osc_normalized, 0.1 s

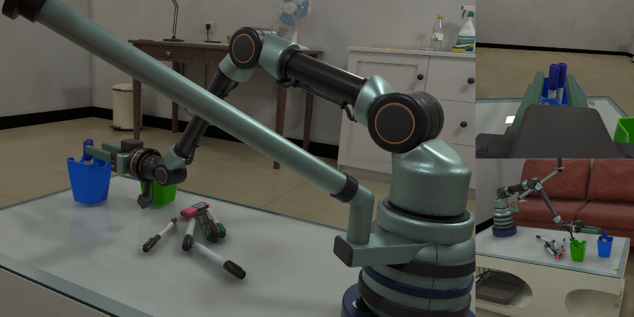R 576 407 135, 82 58 2, 58 -82 0, 30. Camera -496 387 385, 94 -26 -24, -25 -97 6

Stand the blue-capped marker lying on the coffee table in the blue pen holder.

[-0.066, -0.046, 0.074, 0.000, 0.000, 0.000, -0.07]
